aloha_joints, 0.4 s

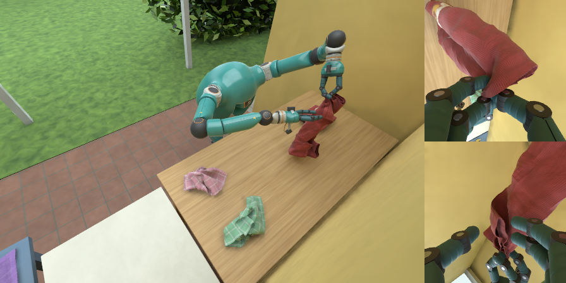R joints 117 78 -67 115 43 -11 -59, 597 -10 1150, 56 83 3, -71 49 -50, 40, tips 0 -29 146, 12 28 146, -12 28 146. L joints 151 56 -66 74 -80 93 57, 586 65 1220, 50 -30 -82, 86 7 50, 0, tips 0 -2 142, 12 -14 146, -12 6 142. Torso joints 337. Base. Camera 853 -808 1763, -51 40 -76, 60 80 2
[2.631, 0.983, -1.146, 1.293, -1.403, 1.631, 0.988, 0.00, 0.000, -0.002, 0.142, 0.012, -0.014, 0.146, -0.012, 0.006, 0.142, 2.045, 1.353, -1.162, 1.999, 0.742, -0.185, -1.023, 0.31, 0.000, -0.029, 0.146, 0.012, 0.028, 0.146, -0.012, 0.028, 0.146, 0.337, 0.000, 0.000, 0.000]

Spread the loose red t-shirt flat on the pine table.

[2.631, 0.983, -1.145, 1.293, -1.403, 1.631, 0.988, 0.00, 0.000, -0.025, 0.125, 0.012, 0.011, 0.134, -0.012, 0.018, 0.133, 2.015, 1.326, -1.133, 1.980, 0.702, -0.188, -1.029, 0.32, 0.000, -0.029, 0.145, 0.012, 0.028, 0.146, -0.012, 0.028, 0.146, 0.337, 0.000, 0.000, 0.000]
